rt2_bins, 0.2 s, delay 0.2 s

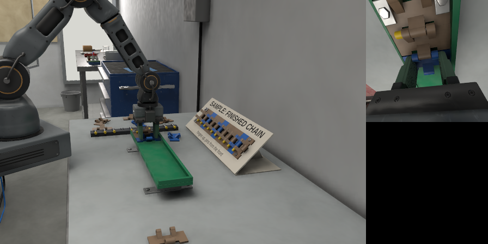R 436 -164 70, 0 0 -100, 87 -49 0, 41. Base. Camera -300 -1019 459, 70 65 -29, 69 -72 2

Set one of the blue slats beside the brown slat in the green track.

0 128 128 128 127 129 128 113 128 128 128
